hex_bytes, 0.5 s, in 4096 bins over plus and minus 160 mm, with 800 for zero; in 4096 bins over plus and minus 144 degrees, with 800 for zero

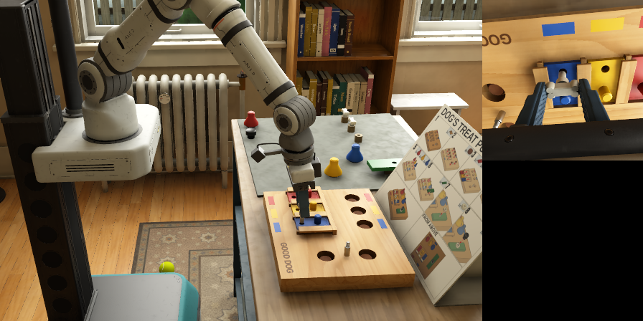R 141 658 1076, 13 99 1, -7 0 100, 38. Base. Camera 751, 0 45 89, 100 0 0

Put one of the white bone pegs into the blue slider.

8117F9878800800800BE7800800800
